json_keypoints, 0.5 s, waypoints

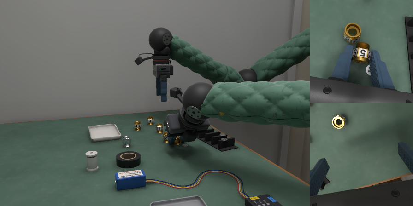R 907 -243 925, 0 0 -100, 0 -100 0, 110. L 901 12 836, 13 -70 -71, -98 -18 0, 28. Camera 1060 748 1113, -12 -97 -21, -99 13 -1
{"right": {"points": [907.5, -243.1, 1044.7, 907.3, -178.4, 924.5, 907.3, -308.4, 924.8]}, "left": {"points": [885.3, 95.4, 921.1, 877.4, 7.6, 836.3, 924.1, 16.2, 836.3]}}

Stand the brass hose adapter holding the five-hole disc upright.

{"right": {"points": [907.6, -243.5, 1044.4, 907.5, -178.7, 924.3, 907.5, -308.7, 924.5]}, "left": {"points": [883.8, 112.1, 944.4, 876.9, 28.5, 855.7, 921.0, 35.8, 856.6]}}
